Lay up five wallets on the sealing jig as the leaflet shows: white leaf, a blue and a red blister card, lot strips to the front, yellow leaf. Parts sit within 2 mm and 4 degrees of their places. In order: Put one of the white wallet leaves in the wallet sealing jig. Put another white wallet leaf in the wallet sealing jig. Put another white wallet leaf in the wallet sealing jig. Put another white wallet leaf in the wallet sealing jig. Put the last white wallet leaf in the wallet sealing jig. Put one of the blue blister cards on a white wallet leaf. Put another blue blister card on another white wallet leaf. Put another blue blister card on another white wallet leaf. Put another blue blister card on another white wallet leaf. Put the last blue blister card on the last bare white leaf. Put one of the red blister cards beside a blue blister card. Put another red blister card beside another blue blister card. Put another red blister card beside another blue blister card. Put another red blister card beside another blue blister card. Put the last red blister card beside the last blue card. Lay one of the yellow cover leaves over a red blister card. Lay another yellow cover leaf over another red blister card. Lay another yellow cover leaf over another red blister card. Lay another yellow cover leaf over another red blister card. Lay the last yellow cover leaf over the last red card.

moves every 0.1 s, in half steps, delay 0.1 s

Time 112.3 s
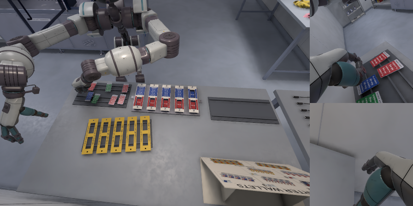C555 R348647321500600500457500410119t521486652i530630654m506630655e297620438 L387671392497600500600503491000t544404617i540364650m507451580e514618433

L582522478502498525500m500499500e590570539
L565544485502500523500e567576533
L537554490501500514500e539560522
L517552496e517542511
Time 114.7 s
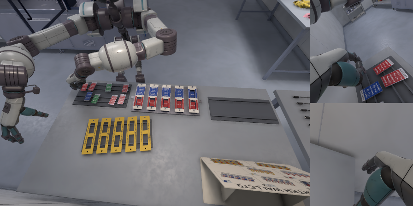C555 R349647321500600500457500410119t521486652i530630654m506630655e297620438 L380664394500600500600500492000t544404618i540364649m507450580e509612432

Lt488577538i489506503m501498509
Lt484584526i488506502m501498509
Lt484572506i492503501m501498507
Lt488540496i494501500m500498505
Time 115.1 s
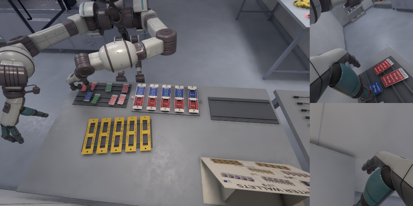C555 R349647321500600500457500410119t521486652i530630654m506630655e297620438 L380664394500600500600500492054t531483657i526370653m508448589e509612432

Lt493520496m500498503
Lt496508497
hold
hold
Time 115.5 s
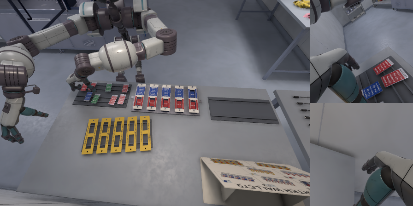C555 R349647321500600500457500410119t521486652i530630654m506630655e297620438 L380664394500600500600500492083t521513652i522374654m509446593e509612432

L503524497t500495502i499502501
L502544494t500491502i499506501
L502542494t500489501i499509500
Lt500490500i500510500
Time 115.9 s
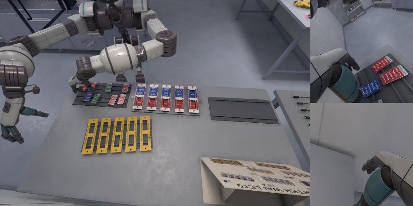C555 R349647321500600500457500410119t521486652i530630654m506630655e297620438 L380670393500600500600500492073t521506654i521379655m509446593e510615432

Lt500491500i500509500
Lt500490500i500509500
Lt500490499i500510498
Lt500491496i500511492
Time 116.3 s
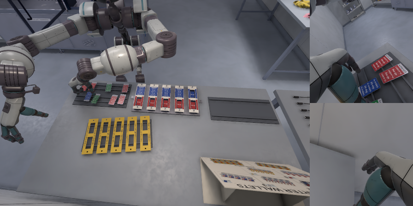C555 R349647321500600500457500410119t521486652i530630654m506630655e297620438 L380671393500600500600500492055t521494654i521392655m509446593e510616432

Lt501491491i502510487
Lt502490485i503509484
Lt502492485i503508488
Lt501493489i501505494
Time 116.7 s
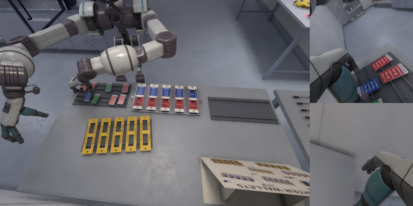C555 R349647321500600500457500410119t521486652i530630654m506630655e297620438 L380671393500600500600500492033t523480641i524407638m509446593e510616432

Lt501494495i501504499
Li500504500
Lt500498499
Li500502500
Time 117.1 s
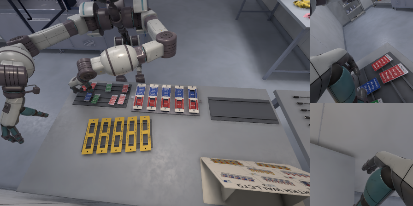C555 R349647321500600500457500410119t521486652i530630654m506630655e297620438 L380671393500600500600500492024t524473634i525413635m509446593e510616432

Lt500498500
Lt500499500i500502500m500500499
Lt500497499i500503499m500500496
L500514500t500500499i500499500m499500500e500500500
L503540500t500499500m500500501e501516498
L503558500502502501500e498530496
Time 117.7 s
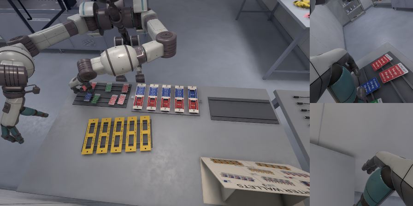C555 R349647321500600500457500410119t521486652i530630654m506630655e297620438 L380672393500600500600500492020t524471632i525415635m508446592e510616432

L503560500e498534496
L500542500
L499520502
hold
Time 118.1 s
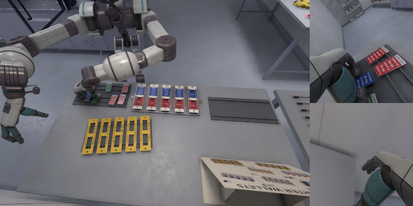C555 R349647321500600500457500410119t521486652i530630654m506630655e297620438 L381682393499600501600501491020t524470633i525413635m509446592e510621431

hold
L500502500t500497500i500503500
Lt500495500i500505500
Li501505500
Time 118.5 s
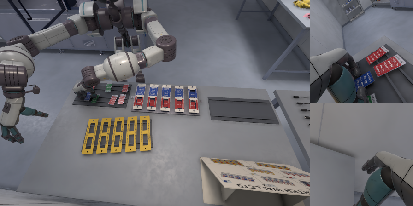C555 R349647321500600500457500410119t521486652i530630654m506630655e297620438 L381682393499600501600501491018t524469633i525415635m509446592e510622431

hold
Lt500501500
Lt500499499i500503499m500500497
Lm500501496
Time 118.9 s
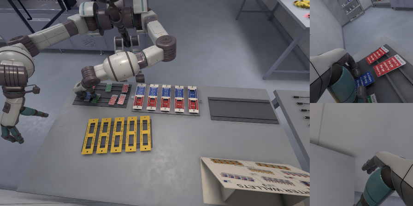C555 R349647321500600500457500410119t521486652i530630654m506630655e297620438 L381682393499600501600501491015t524467633i526418635m509446592e510622431

Lt500497499i500503499m500500496
Lt501497499i501504499m500500496
Lm500500496
Lm500500496
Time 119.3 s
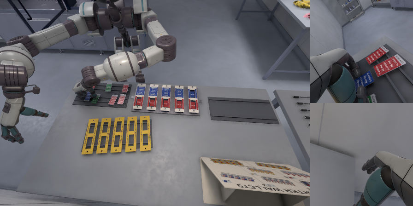C555 R349647321500600500457500410119t521486652i530630654m506630655e297620438 L381682393499600501600501491014t524467633i526418635m509446587e510622431

L500498500
L500480500m500500497
L506458500500498500500
L527436499500484500500m500499497e531450516
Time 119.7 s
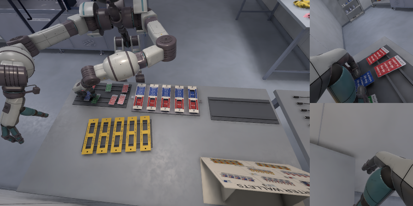C555 R349647321500600500457500410119t521486652i530630654m506630655e297620438 L381680393499600501600501491014t525466633i526418635m509446583e510621431

L558428499500470500500e562430532
L595444502500456500500e596432550
L622472504500446500500e618444565
L636494503500438500500e622444579
